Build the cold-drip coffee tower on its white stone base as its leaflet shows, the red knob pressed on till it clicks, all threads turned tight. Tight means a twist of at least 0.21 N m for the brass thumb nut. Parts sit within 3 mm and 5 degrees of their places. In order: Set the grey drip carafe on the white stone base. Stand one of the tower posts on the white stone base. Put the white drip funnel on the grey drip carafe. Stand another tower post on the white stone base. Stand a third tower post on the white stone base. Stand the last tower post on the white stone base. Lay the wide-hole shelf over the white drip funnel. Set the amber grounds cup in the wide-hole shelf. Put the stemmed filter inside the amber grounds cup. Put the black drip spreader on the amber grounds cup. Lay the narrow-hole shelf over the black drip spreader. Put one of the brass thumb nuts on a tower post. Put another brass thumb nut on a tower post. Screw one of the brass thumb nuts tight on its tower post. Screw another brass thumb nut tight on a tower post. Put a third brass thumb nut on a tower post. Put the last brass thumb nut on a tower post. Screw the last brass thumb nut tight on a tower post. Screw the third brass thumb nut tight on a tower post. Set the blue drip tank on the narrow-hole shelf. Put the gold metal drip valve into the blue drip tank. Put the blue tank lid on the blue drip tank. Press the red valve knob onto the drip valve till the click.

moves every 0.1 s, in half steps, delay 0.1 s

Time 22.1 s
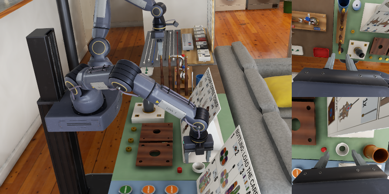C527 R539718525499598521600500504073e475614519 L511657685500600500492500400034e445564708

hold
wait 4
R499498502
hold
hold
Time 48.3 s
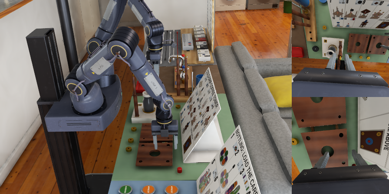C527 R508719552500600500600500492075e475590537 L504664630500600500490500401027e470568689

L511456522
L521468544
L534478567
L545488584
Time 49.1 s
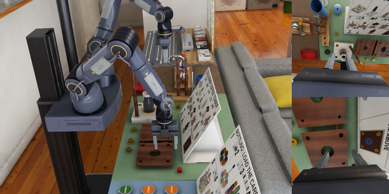C527 R508719552500600500600500492075e475590537 L518656655500600500490500400034e463566700

L551502594501498498500
L552498593
L548498586500498500500e514514524
L539500574
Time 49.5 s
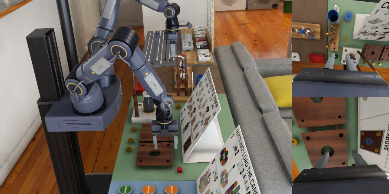C527 R508719552500600500600500492075e475590537 L529656674500600500491500400034e463568705

L528502557
L517502532
L507500513
hold
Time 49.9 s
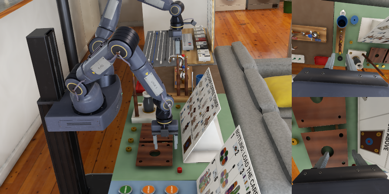C527 R508719552500600500600500492075e475590537 L535657684500600500492500400034e465570708

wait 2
L497500501
L497502501
L497514501
L497532501
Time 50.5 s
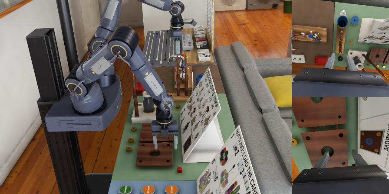C527 R508719552500600500600500492075e475590537 L535657684500600500492500400034e465570708

L497552501
L497566501
L497570501
L497564501
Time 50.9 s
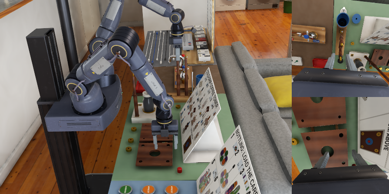C527 R508719552500600500600500492075e475590537 L535669684500600500492500400034e469572708

L497550501
L497536501
L497516501
hold
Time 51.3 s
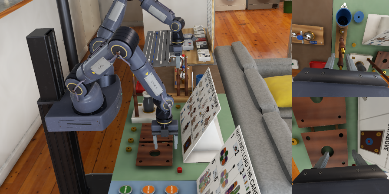C527 R508719552500600500600500492075e475590537 L535679684500600500492500400034e474575708

hold
L500498500501500498466
hold
L498498499500500500500
L497498501
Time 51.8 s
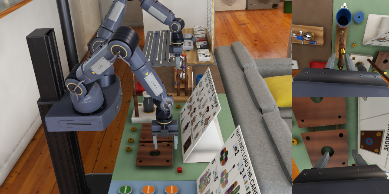C527 R508719552500600500600500492075e475590537 L535679684500600500492500400024e474575708

hold
hold
hold
hold
L497480501
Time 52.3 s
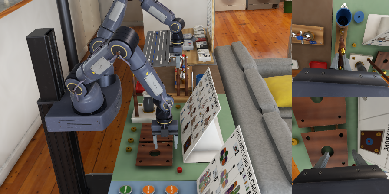C527 R508719552500600500600500492075e475590537 L535679684500600500492500400012e474576708

L497462501
L494456499500502500500
L486464497500508500500
L467474493500520500500
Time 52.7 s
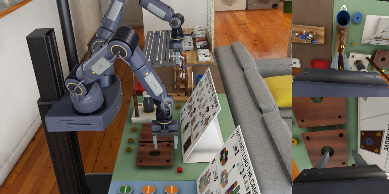C527 R508719552500600500600500492075e475590537 L534672684500600500491500400012e471574708

L448478490500534500500
L425482484500552500500
L409484479500568500500
L397488475500580500500
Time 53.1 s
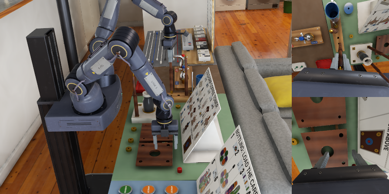C527 R508719552500600500600500492075e475590537 L522668681500600500462500407012e463569709

L393490471500586500500
L389494469499590502500
L390496467499590502500
L394500464501588503500
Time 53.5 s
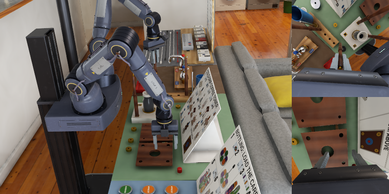C527 R508719552500600500600500492075e475590537 L501667675500600500416500446012e447564709

L396502461500584500500
L407508462500572500500
L417512464499556502500
L440514467499534502500
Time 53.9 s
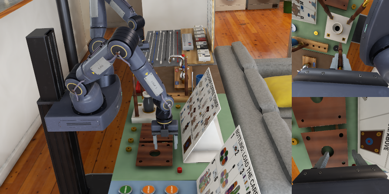C527 R508719552500600500600500492075e475591537 L481668668501600501400501499012e434562708

L460512473499518502500
L479508484
L492502493
hold
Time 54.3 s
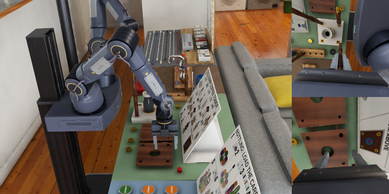C527 R508719552500600500600500492075e475591537 L474670663500600500401500511012e433562708

hold
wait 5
L508500498
L519504495
L523504495
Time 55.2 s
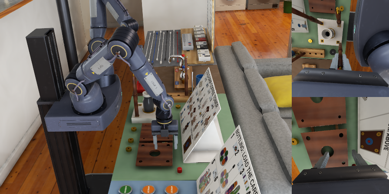C527 R508719552500600500600500492075e475590537 L474670663500600500401500510012e434562708

L521504495
L511508497
L501512498
L497512501
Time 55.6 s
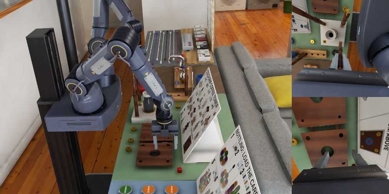C527 R508719552500600500600500492075e475590537 L479672662499600500401499510012e441563708

L497512501
hold
hold
hold
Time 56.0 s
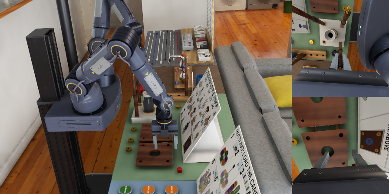C527 R508719552500600500600500492075e475590537 L478674662499600500401499510012e444563708

L500510500499500497500
L500520500
L500524500
L500516500
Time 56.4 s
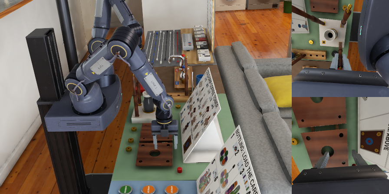C527 R508719552500600500600500492075e475590537 L478677662499600500401499510012e447564708

L500508500
hold
hold
L499502502499500497515
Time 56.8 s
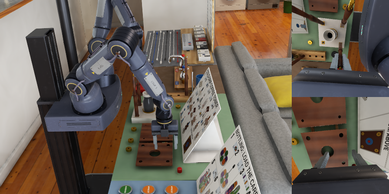C527 R508719552500600500600500492075e475590537 L479679661499600500401499510012e450564707

hold
hold
hold
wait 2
L497494501
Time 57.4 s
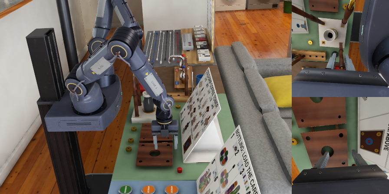C527 R508719552500600500600500492075e475591537 L479679662500600500401500510027e450564707

L498478499
L498456499
L497430501
L497416501
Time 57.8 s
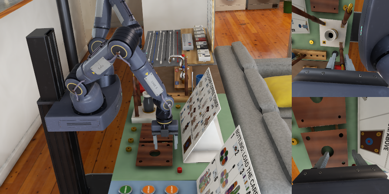C527 R508719552500600500600500492075e475590537 L479675661500600500401500510027e444563708

L500424500
L506438501500502500507
L526454507
L549464515
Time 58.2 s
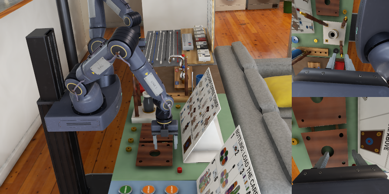C527 R508719552500600500600500492075e475591537 L479660661501600500401501511027e429562708

L577476526501498503500
L595484534
L605494542500498500500
L608498544
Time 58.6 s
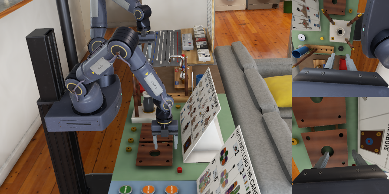C527 R508719552500600500600500492075e475591537 L494654666499600500401499510034e437562708

L607502543e579522514
L609504542501498498500
L610504540
L610504536
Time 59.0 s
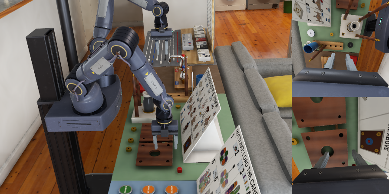C527 R508719552500600500600500492075e475590537 L516654675499600500400499509034e453566711

L606504531
L598504525501498498500
L581506519
L555508512
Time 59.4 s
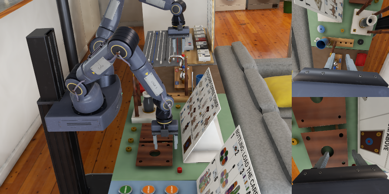C527 R508719552500600500600500492075e475590537 L538656682499600500400499508034e470574711

L525506505
hold
hold
L497498501
